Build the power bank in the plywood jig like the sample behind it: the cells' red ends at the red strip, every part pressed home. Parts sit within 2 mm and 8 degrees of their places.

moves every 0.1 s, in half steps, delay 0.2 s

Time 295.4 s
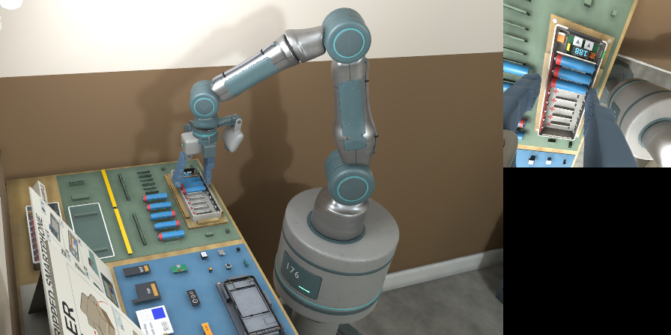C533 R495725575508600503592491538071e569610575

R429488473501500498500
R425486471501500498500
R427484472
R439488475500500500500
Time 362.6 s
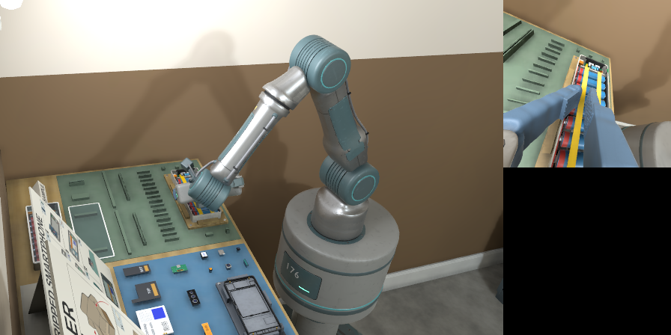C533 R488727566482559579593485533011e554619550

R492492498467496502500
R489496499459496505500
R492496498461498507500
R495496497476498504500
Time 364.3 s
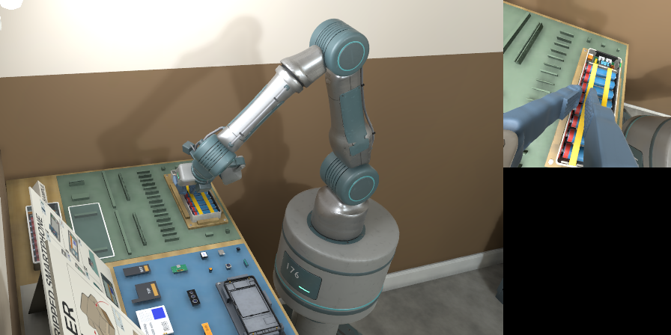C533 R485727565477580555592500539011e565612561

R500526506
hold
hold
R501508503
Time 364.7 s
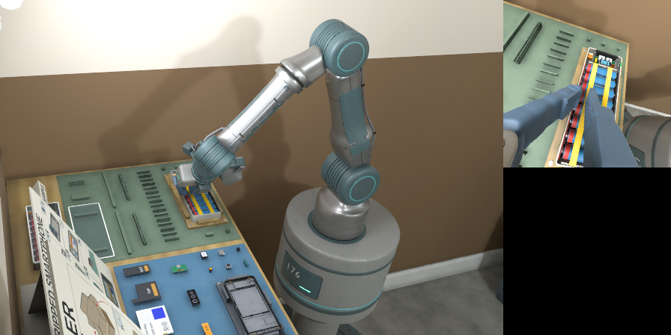C533 R486727565477580555592501538011e564612561

R502490501
R503478499
R501472498500502500540
R492480493496520498540
R479490483493542497540
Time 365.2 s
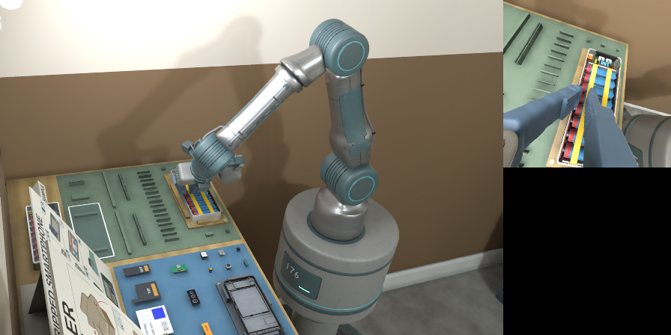C533 R485725565478580555593500538011e565612562

R465496471489562496540
R457496465485574494534
R454494461482580496500
R455494459484582500500
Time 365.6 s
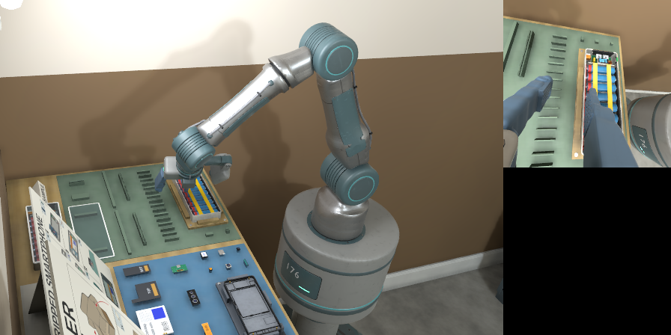C533 R481723561495583555599499511066e556616559

R454494459484582503500
R451496457483580506500
R450498456484580508500
R448498456485582511500
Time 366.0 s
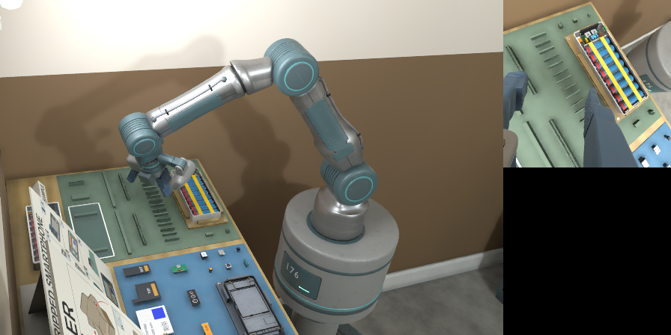C533 R470722553525589538588496452086e537627557

R446498457487582513500
R445498457488580513500
R444500457490580515500
R443500457494582517500
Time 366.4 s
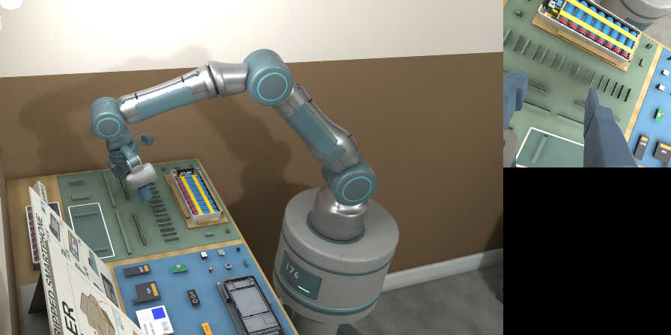C533 R457722542533594506538493408086e524636560

R441500458496582520500
R441502460497582520500
R441504461500582520500
R439504461503582520500
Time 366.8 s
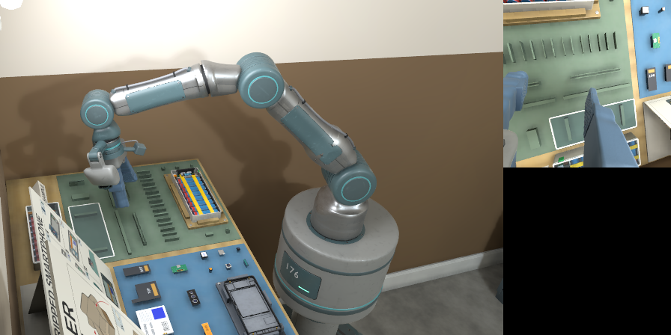C533 R444722533519597486479490403086e523638561

R439504462506580519500
R442504466509578518500
R452502470510566515500
R464500478508550512500
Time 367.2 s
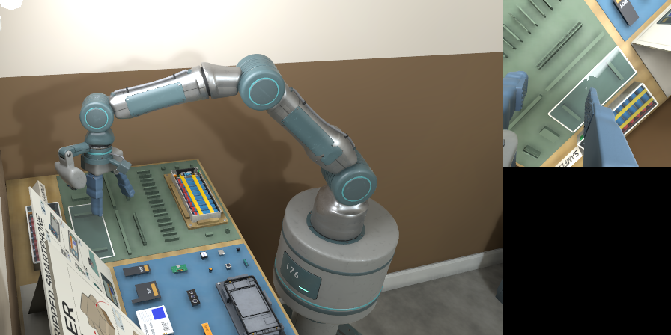C533 R432724526500599483433487427086e522638559

R476500486506536509500
R484498491503524506500
R494496495503512504500
hold
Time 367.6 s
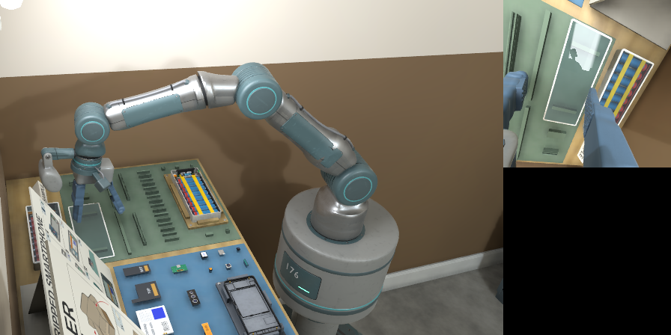C533 R423725521487599492411485458086e521642554

hold
hold
hold
hold
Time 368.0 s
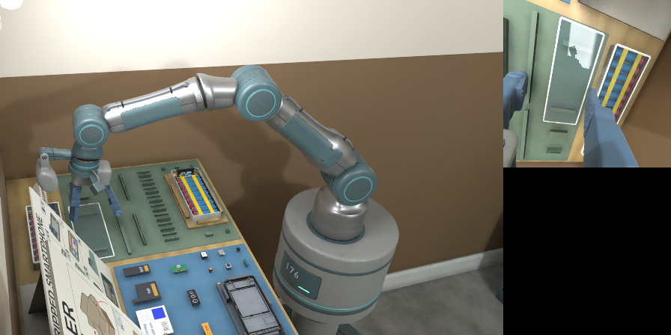C533 R422725520486599494409484463086e521642553

hold
R495524496
R487546490
R489550491
R497532497
R504518500
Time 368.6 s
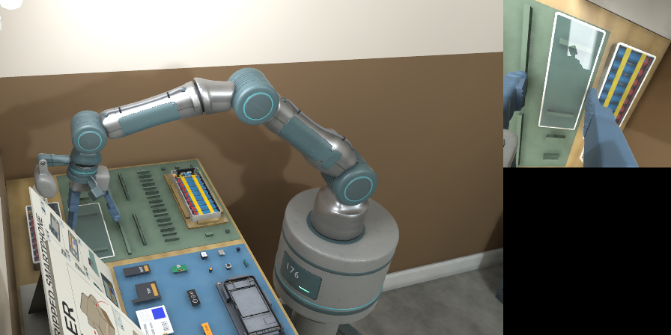C533 R420732519486599494409485462086e517647551

R502510501
hold
hold
R504496500499500502489
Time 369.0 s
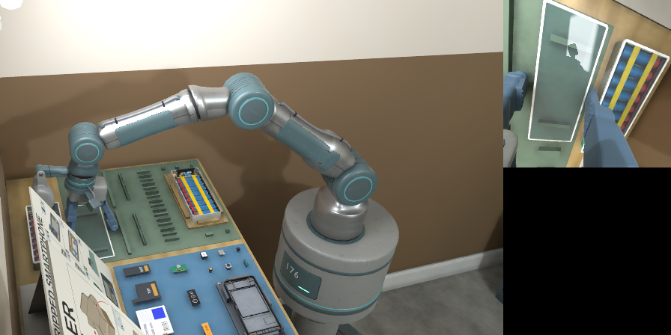C533 R420736518486599494409484462086e517647551

hold
hold
hold
hold
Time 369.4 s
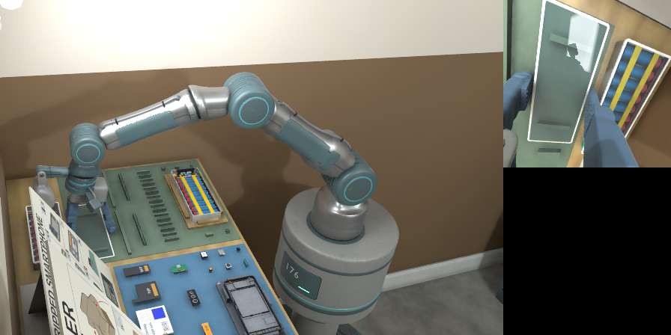C533 R420736518485599493409484462078e517647551

R502496501500500500495
hold
hold
hold
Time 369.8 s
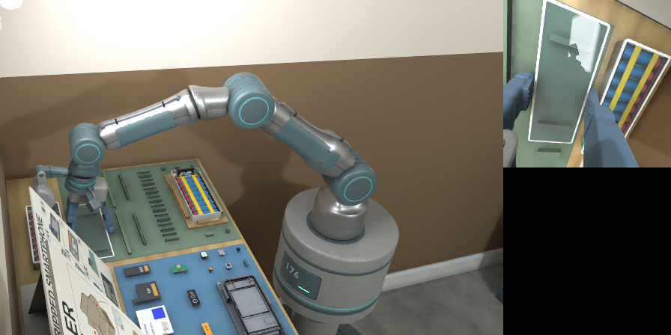C533 R420736518485599493409484462078e517647551

R504494500
R504488500
R503474499
R502460501
R504452502
R507454505
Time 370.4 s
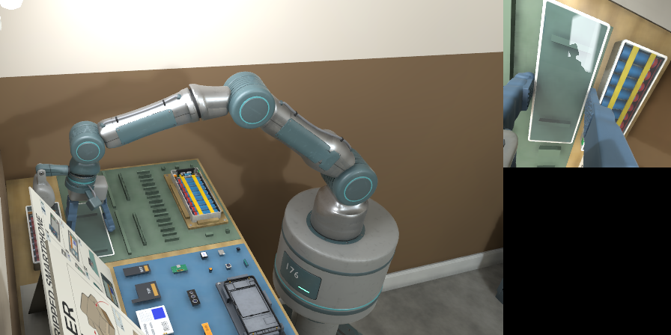C533 R420733518485599493409484462078e518646552

R525468517
R547482532
R568488550
R583488560501500498500
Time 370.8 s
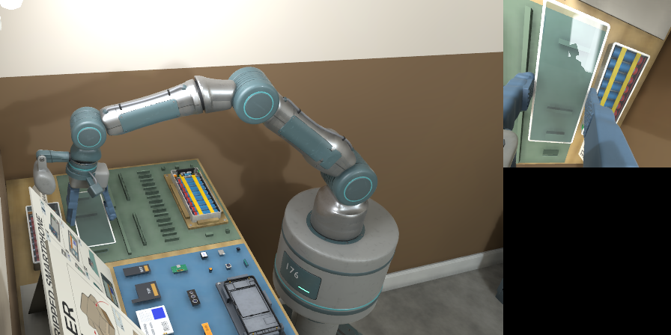C533 R422726520485599494409484462078e521642553

R590490565
R592492566
R592494566
R592496566502500496500
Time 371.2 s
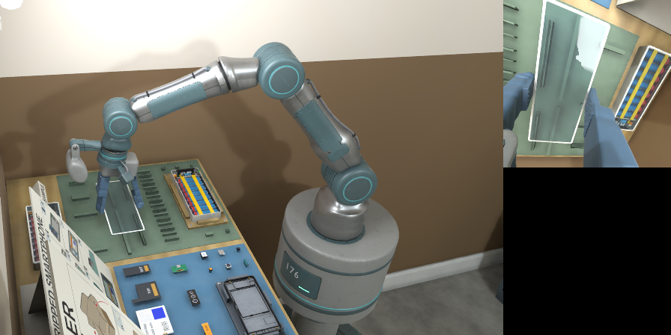C533 R438724532485599493409483462078e534628560

R590500565
R590502565
R590504565
R586506564
